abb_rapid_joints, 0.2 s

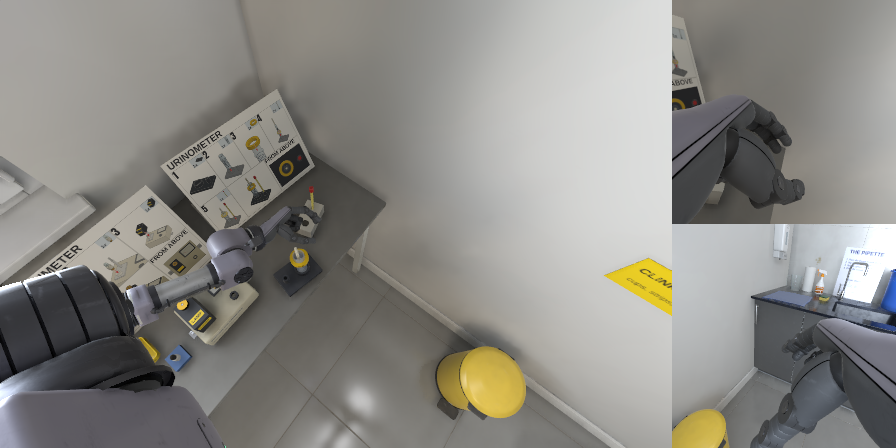R joints -50 3 125 -53 -44 112, 250 -359 257, 54 1 -84, 31 -93 19, 96, tips 15 -12 123, 26 105 124, 5 106 125, -16 106 122, -40 102 103. L joints -33 28 106 40 0 54, 385 356 216, 60 -65 -46, -76 -65 -7, 43, tips 15 -18 125, 23 -75 126, 5 -76 126, -11 -40 66, -27 -38 59. Torso joints 634. Base. Head 49 64. Camera 201 47 967, 29 34 -90, 76 -65 0
T_ROB_R: MoveAbsJ [-50.1,3.5,125.3,-53.4,-43.9,112.3], vmax, fine, tool0;
T_ROB_R: g_MoveTo 96.0;
T_ROB_R: Set_thumb [15.0,-12.0,123.1];
T_ROB_R: Set_index [25.9,105.4,124.4];
T_ROB_R: Set_middle [5.0,106.3,125.3];
T_ROB_R: Set_ring [-16.1,106.2,121.7];
T_ROB_R: Set_little [-39.7,102.0,103.2];
T_ROB_L: MoveAbsJ [-33.1,28.4,105.8,40.1,0.0,54.0], vmax, fine, tool0;
T_ROB_L: g_MoveTo 42.5;
T_ROB_L: Set_thumb [15.0,-17.9,124.7];
T_ROB_L: Set_index [23.0,-75.4,125.7];
T_ROB_L: Set_middle [5.0,-75.5,125.8];
T_ROB_L: Set_ring [-11.3,-40.2,66.1];
T_ROB_L: Set_little [-27.1,-38.0,59.3];
Set_torso [634.4];
Set_base [0.0,0.0,0.0];
Set_head [49.3,63.7];

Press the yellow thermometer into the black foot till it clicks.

T_ROB_R: MoveAbsJ [-50.1,3.6,125.3,-53.4,-44.0,112.3], vmax, fine, tool0;
T_ROB_L: MoveAbsJ [-27.9,31.2,105.8,38.7,-13.0,54.8], vmax, fine, tool0;
T_ROB_L: g_MoveTo 42.7;
T_ROB_L: Set_thumb [15.2,-17.3,124.7];
T_ROB_L: Set_index [23.0,-75.5,125.7];
T_ROB_L: Set_middle [5.0,-75.6,125.8];
T_ROB_L: Set_ring [-11.3,-40.2,66.2];
T_ROB_L: Set_little [-27.5,-38.1,58.7];
Set_base [0.0,-0.1,0.0];
